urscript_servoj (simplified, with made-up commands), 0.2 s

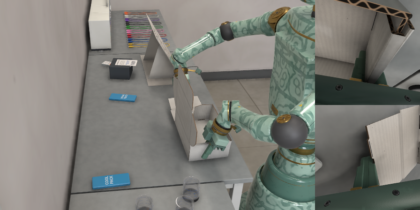R joints 57 56 -70 84 127 -76 31, 469 -270 28, -5 56 -83, -7 82 56, 0. L joints 79 37 -104 112 66 -79 116, 464 129 28, 37 -7 -93, -8 99 -11, 9. Torso joints 327. Base. Camera 759 1128 856, -10 -85 -51, -99 11 1
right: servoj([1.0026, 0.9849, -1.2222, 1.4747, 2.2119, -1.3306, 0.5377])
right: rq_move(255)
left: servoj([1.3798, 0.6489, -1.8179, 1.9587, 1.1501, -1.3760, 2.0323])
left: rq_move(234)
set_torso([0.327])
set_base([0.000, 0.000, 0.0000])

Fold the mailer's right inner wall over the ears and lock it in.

right: servoj([0.9402, 0.9696, -1.1600, 1.4124, 2.3898, -1.3419, 0.3990])
left: servoj([1.3917, 0.6099, -1.8297, 1.9416, 1.1824, -1.4353, 2.0589])
left: rq_move(254)
